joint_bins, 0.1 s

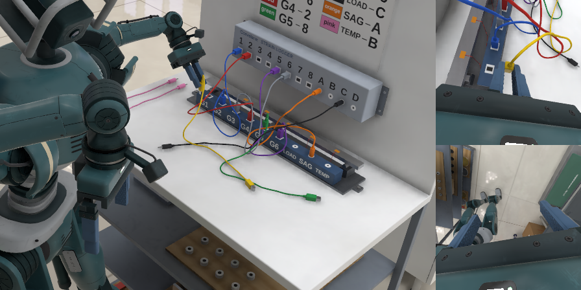R joints 7 123 20 109 -49 102 -153, 311 -366 412, 0 0 -100, 0 -100 0, 110. L joints 125 129 -112 71 113 -85 94, 198 660 102, 61 -35 -71, -51 -86 -1, 15. Torso joints 486. Base. Camera 611 -1077 1090, -16 81 -56, 97 25 8

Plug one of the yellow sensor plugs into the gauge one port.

128 128 128 128 128 128 128 255 130 124 125 122 129 128 126 0 128 128 128 128
